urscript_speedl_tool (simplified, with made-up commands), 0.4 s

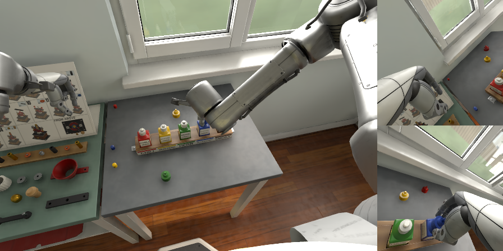R 58 542 467, -1 100 0, 34 1 94, 27, tips 15 30 134, 25 73 135, 7 73 135, -11 47 60. L -358 405 398, 0 100 0, 2 0 -100, 13, tips 15 -30 134, 16 -71 135, 7 -47 80, -11 -44 71. Base. Head -13 51. Camera 655, 0 78 63, 100 0 0

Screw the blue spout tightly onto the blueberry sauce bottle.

right: speedl(in_tool([0.006, -0.005, -0.001, 0.01, 0.00, 0.83]), a=5)
right: rq_move(227)
right: set_thumb([0.000, 0.000, 0.000])
right: set_index([0.000, 0.000, 0.000])
right: set_middle([0.000, 0.000, 0.000])
right: set_ring([0.000, 0.000, 0.000])
left: speedl(in_tool([-0.003, 0.000, 0.001, 0.00, 0.00, 0.00]), a=5)
left: rq_move(224)
left: set_thumb([0.000, 0.000, 0.000])
left: set_index([0.000, 0.000, 0.000])
left: set_middle([0.000, 0.000, 0.000])
left: set_ring([0.000, 0.000, 0.000])
set_base([0.000, 0.000, 0.000])
set_head([0.00, 0.00])
